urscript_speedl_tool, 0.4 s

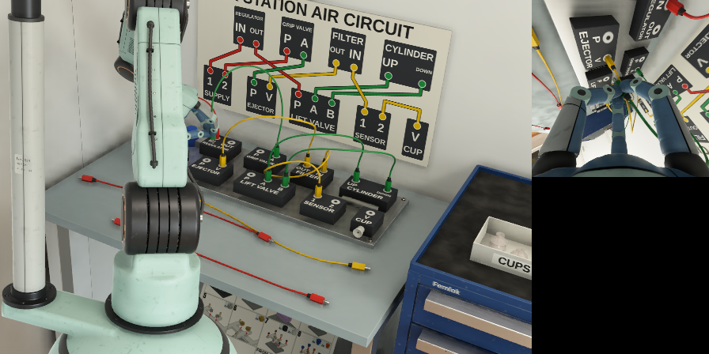R -88 798 1621, 63 75 22, 60 -64 47, 2, tips 0 -5 141, 11 1 144, -11 1 144. Base. Camera 934, 3 49 87, 100 -6 0

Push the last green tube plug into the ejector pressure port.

speedl(in_tool([0.076, -0.064, 0.065, -0.08, 0.09, 0.23]), a=5)
rq_move(236)
set_thumb([0.000, 0.000, 0.000])
set_index([0.000, 0.000, 0.000])
set_middle([0.000, 0.000, 0.000])
set_base([0.000, 0.000, 0.000])
